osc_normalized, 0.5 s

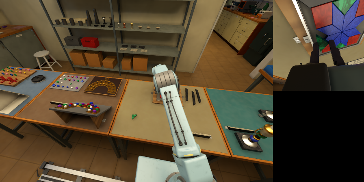R 705 111 59, -1 -19 -98, 0 -98 19, 26. Base. Camera 21 198 704, 70 12 -71, 17 -99 0

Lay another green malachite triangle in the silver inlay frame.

[0.022, 0.000, -0.008, 0.000, 0.000, 0.000, 0.99, 0.000, 0.000, 0.000]
